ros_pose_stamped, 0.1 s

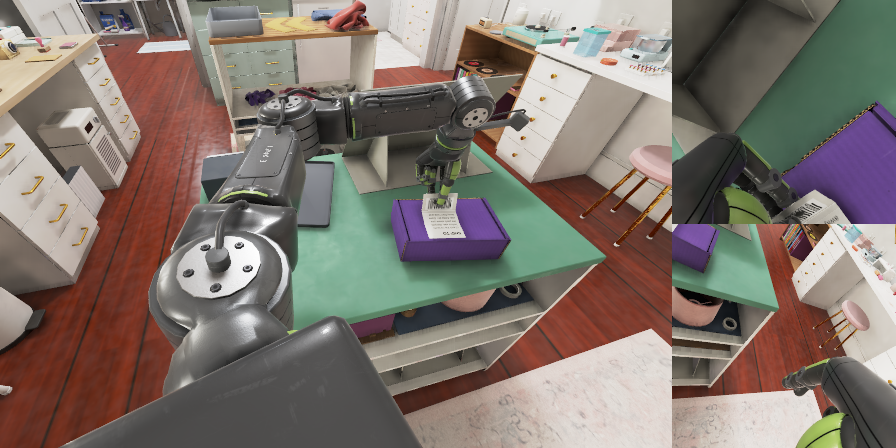R 463 -173 935, 0 0 -100, 77 64 0, 96, tips 15 -12 123, 24 104 125, 6 106 126, -10 40 66, -21 39 60. L 493 402 824, -19 -34 -92, -43 -82 39, 0, tips 13 -35 124, 23 -46 124, 4 -45 123, -10 -43 56, -22 -42 51. Base. Head 62 45. Camera 60 73 1239, 33 63 -71, 88 -47 0
right_pose: {position: {x: 0.4633, y: -0.1731, z: 0.9353}, orientation: {x: 0.426, y: 0.905, z: -0.002, w: 0.000}}
right_gripper: {position: 0.0960}
right_thumb: {thumb_x: 0.0151, thumb_y: -0.0122, thumb_z: 0.1230}
right_index: {index_x: 0.0235, index_y: 0.1044, index_z: 0.1248}
right_middle: {middle_x: 0.0061, middle_y: 0.1062, middle_z: 0.1257}
right_ring: {ring_x: -0.0100, ring_y: 0.0403, ring_z: 0.0658}
right_little: {little_x: -0.0215, little_y: 0.0394, little_z: 0.0595}
left_pose: {position: {x: 0.4929, y: 0.4015, z: 0.8238}, orientation: {x: 0.952, y: -0.235, z: -0.053, w: 0.191}}
left_gripper: {position: 0.0000}
left_thumb: {thumb_x: 0.0134, thumb_y: -0.0347, thumb_z: 0.1239}
left_index: {index_x: 0.0234, index_y: -0.0459, index_z: 0.1243}
left_middle: {middle_x: 0.0038, middle_y: -0.0452, middle_z: 0.1230}
left_ring: {ring_x: -0.0100, ring_y: -0.0427, ring_z: 0.0563}
left_little: {little_x: -0.0223, little_y: -0.0422, little_z: 0.0512}
base: {forward: 0.0000, left: 0.0000, turn_left: 0.000}
head: {pan: 1.083, tilt: 0.784}

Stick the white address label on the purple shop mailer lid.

right_pose: {position: {x: 0.4634, y: -0.1732, z: 0.9352}, orientation: {x: 0.426, y: 0.905, z: -0.002, w: 0.000}}
right_thumb: {thumb_x: 0.0156, thumb_y: -0.0119, thumb_z: 0.1234}
right_index: {index_x: 0.0236, index_y: 0.1061, index_z: 0.1245}
right_middle: {middle_x: 0.0061, middle_y: 0.1060, middle_z: 0.1258}
right_ring: {ring_x: -0.0101, ring_y: 0.0400, ring_z: 0.0650}
right_little: {little_x: -0.0208, little_y: 0.0394, little_z: 0.0591}
left_pose: {position: {x: 0.4927, y: 0.3997, z: 0.8186}, orientation: {x: 0.960, y: -0.237, z: -0.038, w: 0.147}}
left_thumb: {thumb_x: 0.0134, thumb_y: -0.0327, thumb_z: 0.1239}
left_index: {index_x: 0.0234, index_y: -0.0479, index_z: 0.1243}
left_middle: {middle_x: 0.0028, middle_y: -0.0472, middle_z: 0.1230}
left_ring: {ring_x: -0.0100, ring_y: -0.0427, ring_z: 0.0562}
left_little: {little_x: -0.0220, little_y: -0.0422, little_z: 0.0511}
base: {forward: 0.0000, left: 0.0001, turn_left: 0.000}
